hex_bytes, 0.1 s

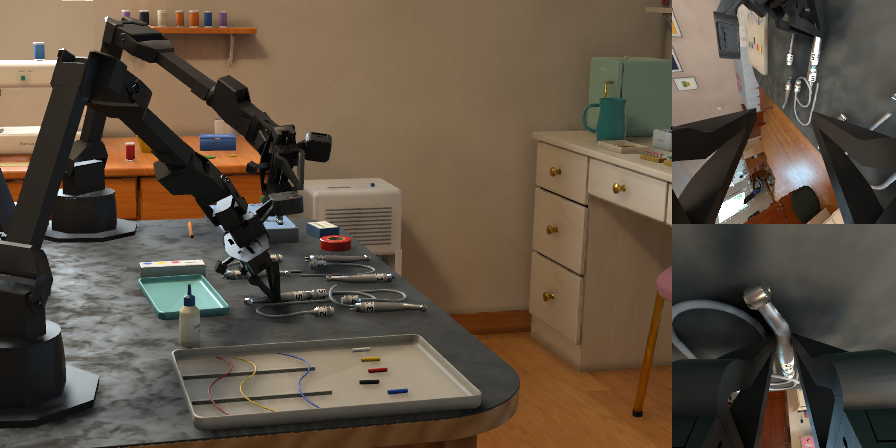R -90 482 1724, 46 86 20, -32 -5 95, 14. L -59 351 1865, 41 49 -77, -15 87 48, 50. Camera 1258, 0 21 98, 100 -1 0

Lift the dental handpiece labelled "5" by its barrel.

7FD7F27DD7F9825828EFC7FF80780880080080049B
